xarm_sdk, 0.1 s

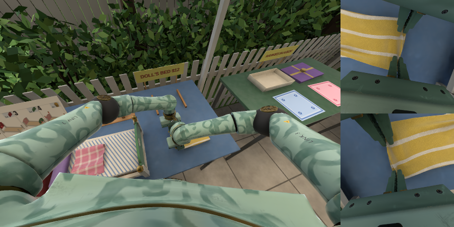R 338 -13 855, 12 4 -99, 36 -93 0, 3. L 416 21 856, -30 -12 -95, -37 93 1, 4. Base. Head 4 54. Camera 105 6 1484, 58 4 -81, 8 -100 0
right.set_servo_cartesian([338.5, -13.5, 855.1, 179.7, -7.6, 21.3])
right.set_gripper_position(27)
left.set_servo_cartesian([416.2, 21.4, 856.3, 179.7, -18.9, -158.2])
left.set_gripper_position(32)
base.move(0.0, 0.0, 0.0)
head.move(4.4, 54.4)

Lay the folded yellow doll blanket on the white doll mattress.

right.set_servo_cartesian([340.0, -17.4, 864.3, 179.7, -7.5, 21.3])
right.set_gripper_position(0)
left.set_servo_cartesian([417.7, 17.5, 865.4, 179.7, -18.9, -158.2])
left.set_gripper_position(46)
base.move(0.1, -0.1, 0.0)
